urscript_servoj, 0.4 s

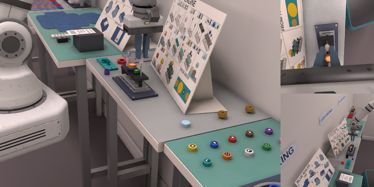R joints 7 14 127 6 39 -86, 454 -33 136, 2 6 -100, -97 26 0, 12. Torso joints 471. Base. Camera -191 -827 481, 57 70 -42, 78 -62 2
servoj([0.1192, 0.2361, 2.2210, 0.1042, 0.6785, -1.5093])
rq_move(227)
set_torso([0.471])
set_base([0.000, 0.000, 0.0000])

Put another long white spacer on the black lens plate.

servoj([0.1185, 0.2574, 2.2302, 0.1081, 0.6482, -1.5136])
rq_move(233)
set_base([0.000, 0.000, -0.0004])
